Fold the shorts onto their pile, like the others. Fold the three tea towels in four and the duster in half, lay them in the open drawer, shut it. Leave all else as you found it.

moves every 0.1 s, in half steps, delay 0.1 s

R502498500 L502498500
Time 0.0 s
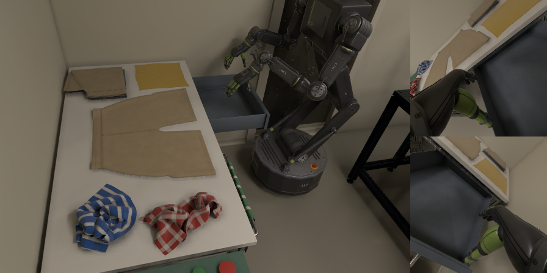C541 R561733682501600501403501474096t515488623i521606624m504606625r487607622l472604602e646708725 L558724601500600501597500525096t515512623i521394624m504394625r487393622l472396602e646699572

B500502500
B500508500
B500516500
B500525500
B500533500
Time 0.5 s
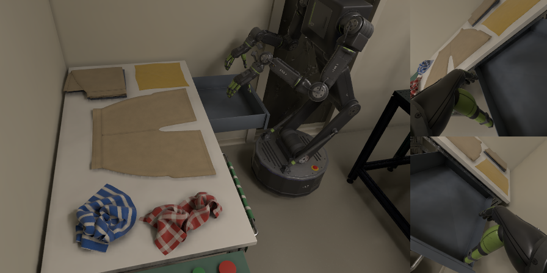C541 R562733678501600501403501474096t515488623i521606624m504606625r487607622l472604602e647708722 L559724597500600500597499525096t515512623i521394624m504394625r487393622l472396602e647699569

B500540500
B500546500
B500552499
B500557499
B500560500
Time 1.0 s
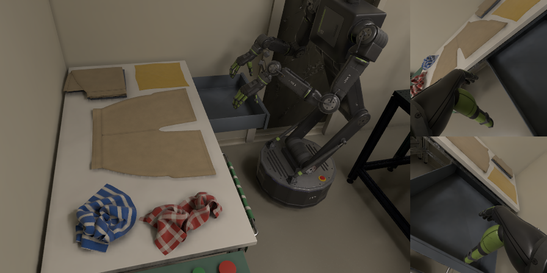C541 R569733654501600501403501474096t515488623i521606624m504606625r487607622l472604602e653708700 L565724573500600501597499525096t515512623i521394624m504394625r487393622l472396602e653699547

B500563500
B500565500
B500566500
B500566500
B500566499
